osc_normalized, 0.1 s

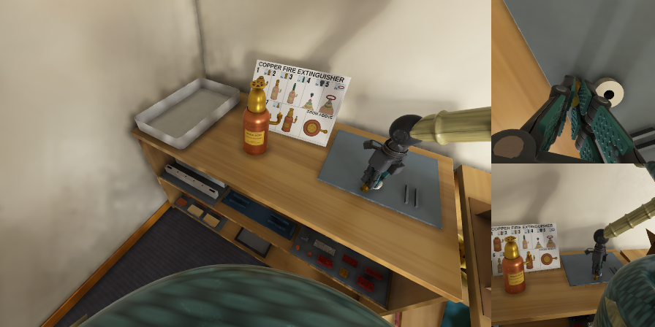R 658 -337 64, 0 0 -100, 51 -86 0, 8. Camera 128 15 657, 66 13 -74, 20 -98 0

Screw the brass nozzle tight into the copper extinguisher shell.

[0.003, 0.004, 0.071, 0.000, 0.000, 0.049, 1.00]
